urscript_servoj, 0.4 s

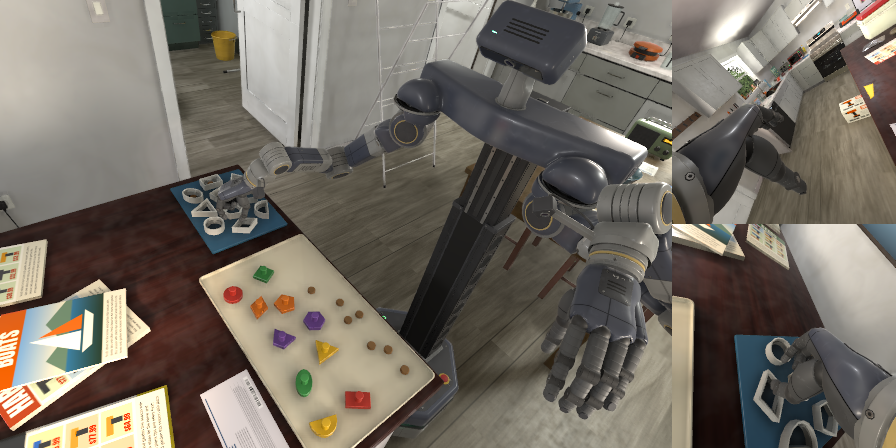R joints 65 46 -62 94 16 -84 43, 523 -421 65, 2 -2 -100, 77 -64 3, 19, tips 15 23 124, 15 70 125, 7 44 74, -10 40 66, -21 39 60. L joints 75 93 -45 109 59 -90 43, 489 381 410, 40 15 -91, -85 -31 -42, 96, tips 15 12 123, 21 -106 124, 4 -106 125, -13 -107 122, -28 -104 102. Torso joints 657. Base. Camera 880 356 821, -53 -52 -67, -77 63 12
servoj([1.1381, 0.7980, -1.0880, 1.6439, 0.2743, -1.4744, 0.7507]) # right
rq_move(206) # right
set_thumb([0.015, 0.023, 0.124]) # right
set_index([0.015, 0.070, 0.125]) # right
set_middle([0.007, 0.044, 0.074]) # right
set_ring([-0.010, 0.040, 0.066]) # right
set_little([-0.021, 0.039, 0.060]) # right
servoj([1.3024, 1.6288, -0.7877, 1.8965, 1.0355, -1.5731, 0.7461]) # left
rq_move(0) # left
set_thumb([0.015, 0.012, 0.123]) # left
set_index([0.021, -0.106, 0.124]) # left
set_middle([0.004, -0.106, 0.125]) # left
set_ring([-0.013, -0.107, 0.122]) # left
set_little([-0.028, -0.104, 0.102]) # left
set_torso([0.657])
set_base([0.000, 0.000, 0.0000])

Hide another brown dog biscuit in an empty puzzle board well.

servoj([1.0864, 0.6994, -1.2110, 1.8743, 0.2574, -1.5510, 0.7300]) # right
set_ring([-0.010, 0.040, 0.065]) # right
set_little([-0.021, 0.039, 0.059]) # right
servoj([1.3017, 1.6293, -0.7876, 1.8955, 1.0354, -1.5727, 0.7459]) # left
set_base([0.000, 0.000, 0.0003])
